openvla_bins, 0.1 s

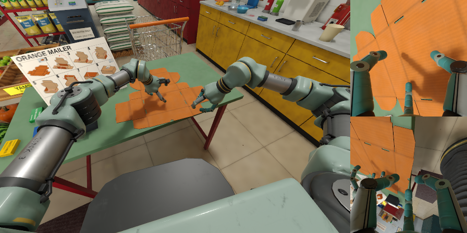R 109 -52 616, -47 41 78, -6 87 -49, 36, tips 0 -31 145, 20 12 145, -20 12 145. L -87 -140 765, 30 25 92, 44 82 -36, 103, tips 0 60 146, 52 -30 147, -52 -30 147. Base. Camera 547, 0 -63 -77

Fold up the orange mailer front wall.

119 138 143 128 128 128 43 128 134 126 122 124 125 134 124 125 128 128 128 128 129 128 187 128 128 128 128 128 128 128 128 128 128 128 128
